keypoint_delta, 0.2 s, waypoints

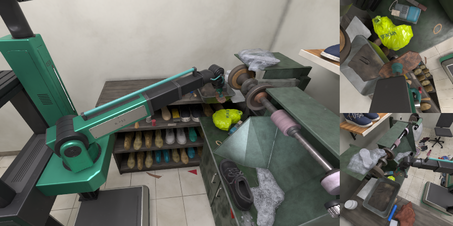R 310 545 825, 38 91 20, -28 32 -91, 0. Camera 823, 0 63 77, 100 0 0

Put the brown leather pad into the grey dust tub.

R499493553493502504494502504
